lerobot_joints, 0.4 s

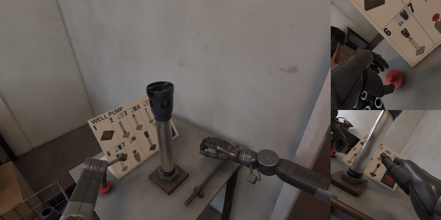R joints 12 29 -22 87 102 -16 -66, 548 -164 110, 56 44 -70, 64 31 71, 0, tips 65 95 80, 23 80 105, 5 84 111, -14 79 106, -32 68 91. L joints 57 18 -56 39 28 -41 38, 696 257 56, 8 2 -100, -98 -17 -9, 42, tips 15 -18 124, 21 -75 126, 4 -75 125, -13 -76 122, -28 -78 109. Torso joints 323. Base. Camera 117 183 665, 80 -33 -50, -42 -90 -7
{"right_j1.pos": 12.1, "right_j2.pos": 29.5, "right_j3.pos": -22.2, "right_j4.pos": 87.3, "right_j5.pos": 102.3, "right_j6.pos": -15.7, "right_j7.pos": -66.3, "right_grip.pos": 0, "right_thumb_x.pos": 64.9, "right_thumb_y.pos": 95.2, "right_thumb_z.pos": 80.0, "right_index_x.pos": 23.0, "right_index_y.pos": 80.3, "right_index_z.pos": 104.5, "right_middle_x.pos": 4.9, "right_middle_y.pos": 84.1, "right_middle_z.pos": 111.1, "right_ring_x.pos": -13.7, "right_ring_y.pos": 78.5, "right_ring_z.pos": 106.0, "right_little_x.pos": -31.5, "right_little_y.pos": 68.5, "right_little_z.pos": 91.0, "left_j1.pos": 57.4, "left_j2.pos": 18.1, "left_j3.pos": -55.6, "left_j4.pos": 38.5, "left_j5.pos": 28.4, "left_j6.pos": -41.3, "left_j7.pos": 37.8, "left_grip.pos": 44, "left_thumb_x.pos": 15.3, "left_thumb_y.pos": -18.2, "left_thumb_z.pos": 124.1, "left_index_x.pos": 20.7, "left_index_y.pos": -75.4, "left_index_z.pos": 125.6, "left_middle_x.pos": 3.9, "left_middle_y.pos": -75.1, "left_middle_z.pos": 125.1, "left_ring_x.pos": -12.6, "left_ring_y.pos": -76.0, "left_ring_z.pos": 121.6, "left_little_x.pos": -27.6, "left_little_y.pos": -78.1, "left_little_z.pos": 109.4, "t1.pos": 323.4, "forward.pos": 0.0, "left.pos": 0.0, "turn_left.pos": 0.0}

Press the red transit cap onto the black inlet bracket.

{"right_j1.pos": 12.1, "right_j2.pos": 29.5, "right_j3.pos": -22.3, "right_j4.pos": 87.4, "right_j5.pos": 102.3, "right_j6.pos": -15.7, "right_j7.pos": -66.3, "right_grip.pos": 0, "right_thumb_x.pos": 64.2, "right_thumb_y.pos": 95.8, "right_thumb_z.pos": 80.0, "right_index_x.pos": 23.4, "right_index_y.pos": 81.0, "right_index_z.pos": 104.7, "right_middle_x.pos": 4.9, "right_middle_y.pos": 84.5, "right_middle_z.pos": 111.0, "right_ring_x.pos": -13.7, "right_ring_y.pos": 78.4, "right_ring_z.pos": 105.9, "right_little_x.pos": -31.5, "right_little_y.pos": 68.6, "right_little_z.pos": 91.0, "left_j1.pos": 57.4, "left_j2.pos": 15.5, "left_j3.pos": -55.6, "left_j4.pos": 32.9, "left_j5.pos": 27.9, "left_j6.pos": -37.8, "left_j7.pos": 37.2, "left_grip.pos": 44, "left_thumb_x.pos": 15.4, "left_thumb_y.pos": -17.8, "left_thumb_z.pos": 124.2, "left_index_x.pos": 21.2, "left_index_y.pos": -75.3, "left_index_z.pos": 125.4, "left_middle_x.pos": 3.9, "left_middle_y.pos": -74.5, "left_middle_z.pos": 124.6, "left_ring_x.pos": -12.6, "left_ring_y.pos": -75.8, "left_ring_z.pos": 121.6, "left_little_x.pos": -27.6, "left_little_y.pos": -78.0, "left_little_z.pos": 109.4, "t1.pos": 323.4, "forward.pos": -0.1, "left.pos": 0.0, "turn_left.pos": 0.0}
